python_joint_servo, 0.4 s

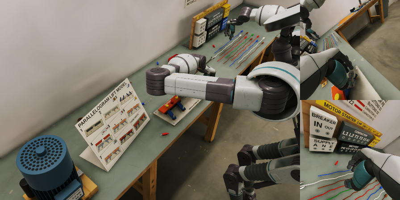R joints 111 88 -93 94 -122 56 -123, 663 -741 153, 0 0 -100, 77 -63 0, 38, tips 21 28 154, 34 87 154, 9 87 154. L joints 110 21 -104 109 86 -41 -15, 525 -184 55, 1 0 -100, 17 99 1, 32, tips 21 -32 153, 34 -84 155, 9 -84 155. Torso joints 422. Base. Camera -35 1069 1085, 48 -57 -67, -76 -65 0
right.servo_j([1.932, 1.544, -1.615, 1.636, -2.126, 0.971, -2.146])
right.gripper.move(0.038)
right.move_thumb(0.021, 0.028, 0.154)
right.move_index(0.034, 0.087, 0.154)
right.move_middle(0.009, 0.087, 0.154)
left.servo_j([1.924, 0.372, -1.814, 1.896, 1.493, -0.710, -0.259])
left.gripper.move(0.032)
left.move_thumb(0.021, -0.032, 0.153)
left.move_index(0.034, -0.084, 0.155)
left.move_middle(0.009, -0.084, 0.155)
torso.move(0.422)
base.move(0.000, 0.000, 0.000)

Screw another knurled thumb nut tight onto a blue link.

right.servo_j([1.931, 1.543, -1.617, 1.634, -2.125, 0.968, -2.146])
right.move_thumb(0.022, 0.028, 0.154)
right.move_middle(0.009, 0.087, 0.155)
left.servo_j([1.920, 0.328, -1.811, 1.850, 1.514, -0.705, -0.267])
left.gripper.move(0.024)
left.move_thumb(0.022, -0.033, 0.154)
left.move_middle(0.009, -0.083, 0.155)
